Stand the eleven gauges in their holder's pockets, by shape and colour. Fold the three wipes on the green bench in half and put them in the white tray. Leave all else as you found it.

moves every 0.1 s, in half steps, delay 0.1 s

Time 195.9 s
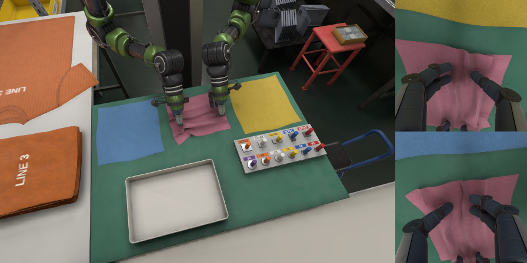C562 R481667357500600500478500598027t500478645i512522647m488522647e412621429 L520667367500600501526501403032t500525646i512476647m488476647e551620462

R500508500 L500508502
hold
R500502502 L500502502
hold
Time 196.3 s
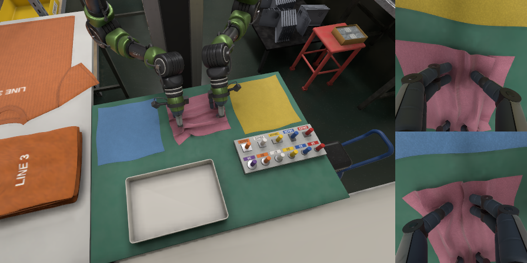C562 R481668357500600500478500598027t500478645i512522647m488522647e412621429 L520668367500600501526501403032t500525646i512476647m488476647e551620462

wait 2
L500500500
R500502500 L500502500
R500504500 L500504500
R500506500 L500506500
R500506502 L500508502
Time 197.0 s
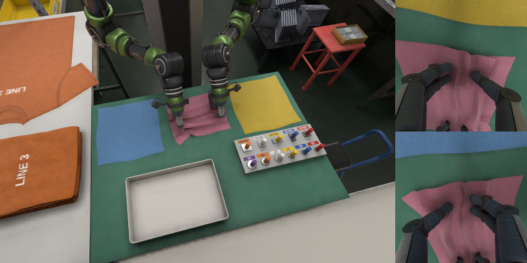C562 R481669357500600500478500598027t500478645i512522647m488522647e412621429 L520669367500600501526501403032t500525646i512476647m488476647e551620462

R500506502 L500508502
R500506502 L500508502
L500508502
hold
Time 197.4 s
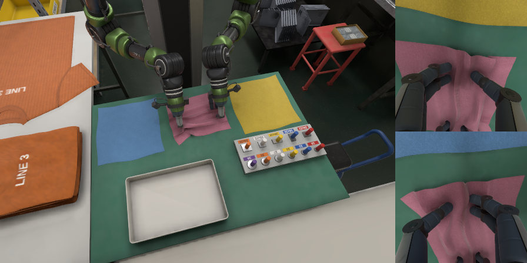C562 R481669357500600500478500598027t500477645i512522647m488521646e412620429 L520669367500600501526501403031t500525645i512476647m488476647e551620462

hold
Rt500504500i500495500m500496500 Lt500496500i500505500m500505500
hold
Rt500505500m500495500 L500506502
Rt500505500i500499500m500495500 Lt500501500i500505500m500502500
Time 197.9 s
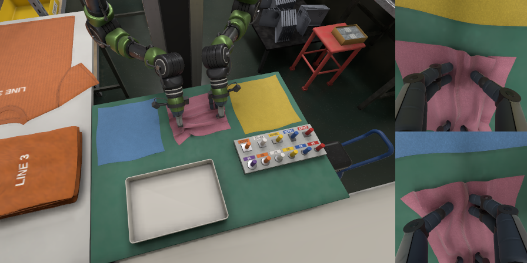C562 R481669357500600500478500598024t500479646i512521647m488519646e412621429 L520669367500600501526501403030t500525646i512479647m488477647e551620462

Rt500505500m500495500 Li500505500
Rt500500499m500495500 L500506502i500505500
Rm500495500 Li500506500
R500504502m500495500 L500504500i500506499
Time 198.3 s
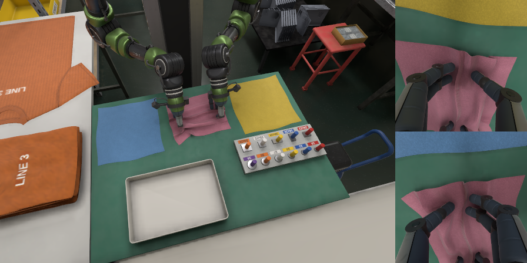C562 R481669357500600500478500598021t500480646i512522647m488513647e412621429 L520669368500600501526501403029t500526645i512482647m488478647e551620462

R500504500i500499500m500495500 Lt500496499i500504499m500504499
Rt500499501m500495500 Lt500490497i500508497m500508497
R500506498t500501500i500498499m500498499 L500506498t500484495i500511496m500512496
Rt500508498i500493498m500493497 Lt500486495i500511496m500510496
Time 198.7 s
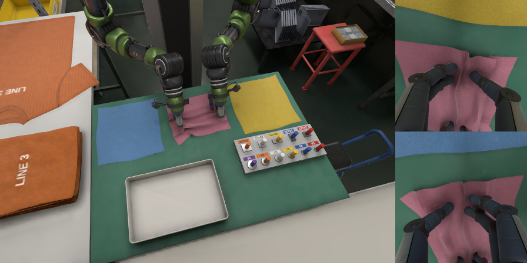C562 R481669357500600500478500598020t500479645i512520647m488512647e412621429 L520669367500600501526501403014t500518643i512489645m488486645e551620462

Rt500514495i500489497m500489495 L500504500t500490497i500508497m500508498
R500504500t500513495i500489497m500487495 Lt500494499i500506498m500506499
Rt500509496 L500504500
R500502500t500506498i500493498m500492498 L500506502t500495499i500505499m500505499
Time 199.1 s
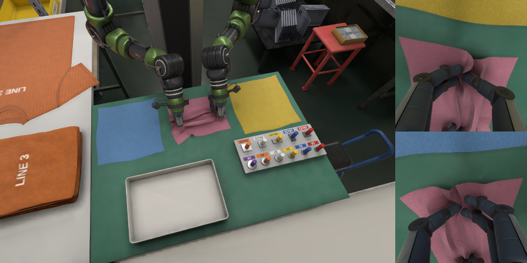C562 R481670357500600500478500598001t500490642i512511644m488505644e411621429 L520670367500600501526501403000t500510641i512495643m488492644e551620462

R500504500t500506498 L502508502
Li500506499
Rt500507497i500495498m500491497 Lt500494498
R500506500t500508497 L502506500m500506498
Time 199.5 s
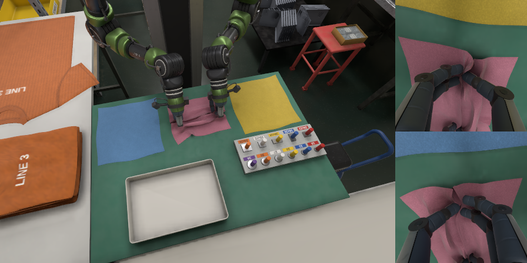C562 R481670357500600500478500598001t500489642i512510644m488505645e411620429 L520670367500600501526501403000t500510642i512495644m488492644e551620462

Li500506498
Ri500494498
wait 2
R500502498 L502502500t500493498
R500498498 L502498500
R500488498 L500488500
R500476500 L500478502m500506498
R500464500t500508497 L500464502t500493497i500507497m500506498
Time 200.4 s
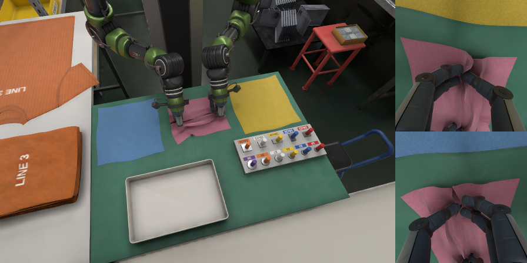C562 R481669357500600500478500598000t500490642i512509644m488504645e411621429 L520669367500600501526501403000t500510642i512495644m488493644e551620462

R500454502m500491496 L500454502
R498446502t500508497i500495498 L500446502i500508497m500506498
R498442502 L500442500t500492497
R498440500500498500500 L500438500
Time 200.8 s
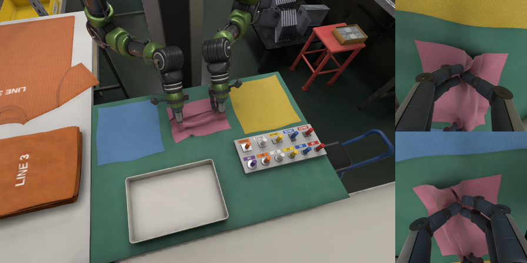C562 R481661357500600500478500598000t500490642i512508644m488504645e412621428 L520661367500600501526501403000t500510643i512496645m488494644e551620461

R500438500 L500436500m500506498
R500436500m500491496 L500434502i500508497
R500434500 L500434502m500507498
R498434498500502500500 L498436498
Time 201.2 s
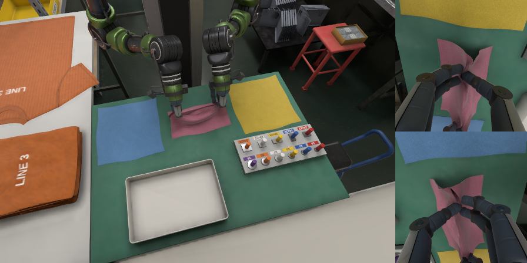C562 R481652357500600500477500597000t500490643i512508644m488504645e414621427 L520652367500600501526501403000t500510643i512496645m488494644e550621459

R495438492 L495438492t500491496i500509496
R491442481500504500500 L492442479500500498500
R486448469 L488448469m500507497
R481458458500504500500 L485458459
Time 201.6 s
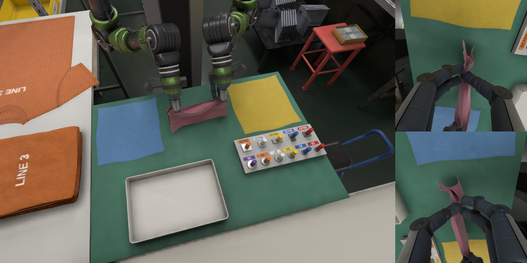C562 R480641354500600500479500598000t500490643i512508644m488504645e419623424 L519641365500600501526501403000t500510643i512496645m488494645e547623452

R478466452500504500500 L484466451
R476474448500504500500 L482472446
R476476446500504502500 L480476444498500500500
R476478446500504502500 L480478444
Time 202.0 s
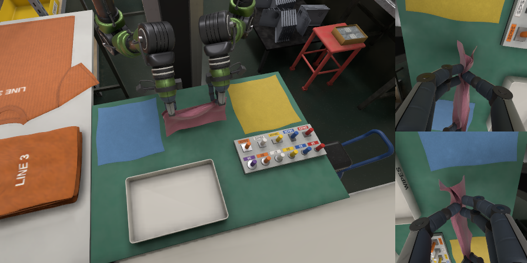C562 R477637346501600500481500598000t500490643i512508644m488504645e425624420 L516637356500600501526501403000t500510643i512496645m488494645e542624441

R476478446 L480478444498502500500
R478480448500504500500 L482480448
R480482454 L484480453
R481484460 L485484459
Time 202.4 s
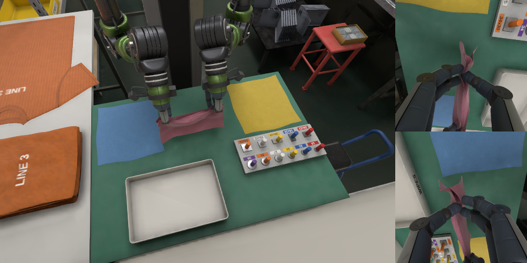C562 R474634339500600501482499598000t500490643i512508644m488504645e429624416 L514634349500600500525500403000t500510643i512496645m488494645e538624434

R485484467498502502500 L489484465
R488488475 L492490475
R491492483 L495492484
hold
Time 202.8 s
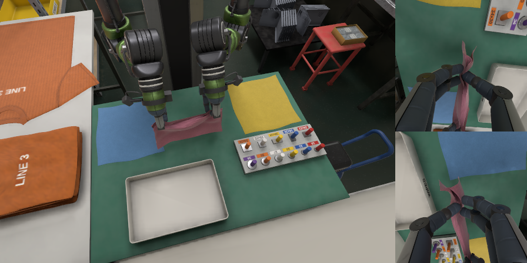C562 R472632333500600500483500599000t500490643i512508644m488504645e432624412 L512632343500600500525500403000t500510643i512496645m488494645e535624427

R496498498500502500500
R498498500 L500498502
hold
hold
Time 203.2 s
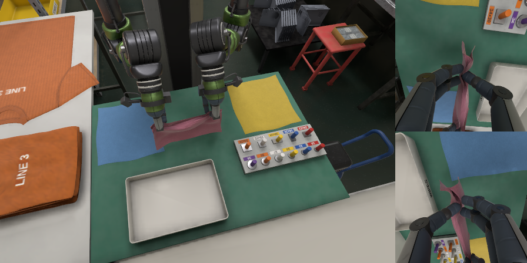C562 R471631332500600500484500599000t500490643i512508644m488504645e432624411 L511631342500600500525500403000t500510643i512496645m488494645e535624425

hold
hold
hold
hold
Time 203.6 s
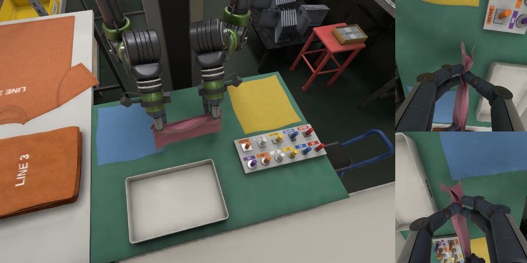C562 R471631332500600500484500599000t500490643i512508644m488504645e433624411 L511631342500600500525500403000t500510643i512496645m488494645e535624425

hold
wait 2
R498500500 L500500500
R496500496 L498500496
R495498486 L497500488
